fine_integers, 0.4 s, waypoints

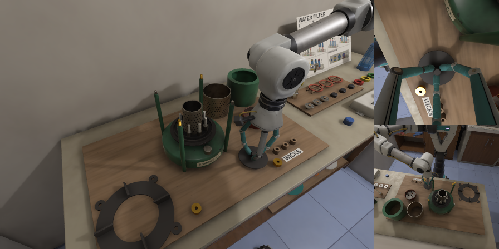R 406 -69 837, 0 0 -100, 72 -69 0, 13, tips 0 -12 199, 12 7 199, -12 7 199. Camera 182 271 1322, 65 -32 -69, -48 -88 -5
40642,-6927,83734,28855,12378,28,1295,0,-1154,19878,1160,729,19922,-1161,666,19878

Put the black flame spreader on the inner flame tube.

41135,-6467,92908,28856,12379,32,0,0,-65,19478,-327,-218,19296,109,-26,19336
